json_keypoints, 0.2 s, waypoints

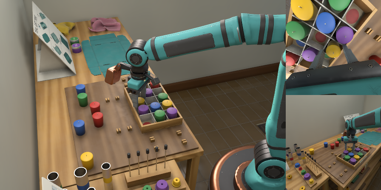R 635 -88 65, 1 0 -100, 40 92 0, 57. Camera 538 885 827, 7 -80 -60, -100 -8 -1
{"arm": {"points": [634.2, -88.0, 184.9, 619.7, -123.5, 64.9, 650.0, -53.1, 64.9]}}

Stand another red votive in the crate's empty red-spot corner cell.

{"arm": {"points": [636.1, -87.3, 203.7, 621.6, -122.7, 83.6, 651.9, -52.3, 83.7]}}
